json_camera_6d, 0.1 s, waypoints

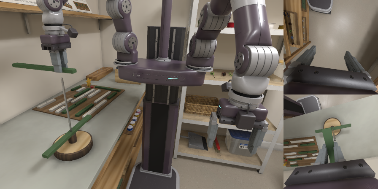R -311 -101 632, -2 92 40, -25 38 -89, 23. L 240 134 442, -2 92 39, 98 10 -19, 94. Base. Camera 531, 2 -92 -39
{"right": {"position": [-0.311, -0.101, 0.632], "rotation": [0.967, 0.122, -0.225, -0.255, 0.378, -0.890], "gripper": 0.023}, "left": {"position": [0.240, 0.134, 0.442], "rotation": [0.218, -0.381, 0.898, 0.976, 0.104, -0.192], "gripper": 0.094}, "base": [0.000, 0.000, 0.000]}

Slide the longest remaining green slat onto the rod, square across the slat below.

{"right": {"position": [-0.262, -0.088, 0.612], "rotation": [0.971, 0.112, -0.212, -0.239, 0.381, -0.893], "gripper": 0.000}, "left": {"position": [0.240, 0.134, 0.442], "rotation": [0.218, -0.380, 0.899, 0.976, 0.106, -0.192], "gripper": 0.094}, "base": [0.000, 0.000, 0.000]}
